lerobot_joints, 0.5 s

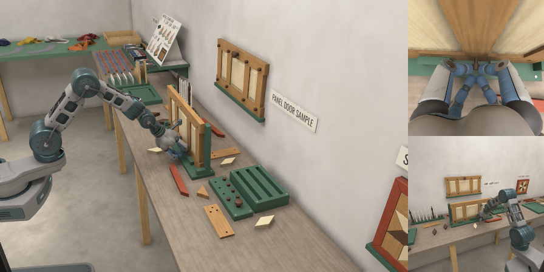R joints -32 15 34 104 0 6 134, 724 250 43, 56 18 -81, -32 -85 -41, 16, tips 0 -21 156, 20 0 156, 0 14 153, -14 0 153. Torso joints 594. Base. Camera 670 -1103 888, 10 87 -49, 99 -11 2
{"j1.pos": -31.7, "j2.pos": 14.7, "j3.pos": 33.8, "j4.pos": 104.2, "j5.pos": -0.5, "j6.pos": 6.0, "j7.pos": 134.0, "grip.pos": 10, "thumb_x.pos": 0.0, "thumb_y.pos": -20.8, "thumb_z.pos": 156.1, "index_x.pos": 19.8, "index_y.pos": 0.0, "index_z.pos": 155.9, "middle_x.pos": 0.0, "middle_y.pos": 13.7, "middle_z.pos": 153.3, "ring_x.pos": -13.6, "ring_y.pos": 0.0, "ring_z.pos": 153.2, "t1.pos": 593.6, "forward.pos": 0.0, "left.pos": 0.0, "turn_left.pos": 0.0}

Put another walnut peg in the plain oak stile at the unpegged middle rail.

{"j1.pos": -31.5, "j2.pos": 14.4, "j3.pos": 34.9, "j4.pos": 102.2, "j5.pos": -0.4, "j6.pos": 6.8, "j7.pos": 134.2, "grip.pos": 7, "thumb_x.pos": 0.0, "thumb_y.pos": -16.9, "thumb_z.pos": 154.5, "index_x.pos": 13.7, "index_y.pos": -3.0, "index_z.pos": 153.0, "middle_x.pos": 0.0, "middle_y.pos": 14.1, "middle_z.pos": 153.5, "ring_x.pos": -14.0, "ring_y.pos": 0.0, "ring_z.pos": 153.4, "t1.pos": 593.6, "forward.pos": 0.0, "left.pos": 0.0, "turn_left.pos": 0.0}
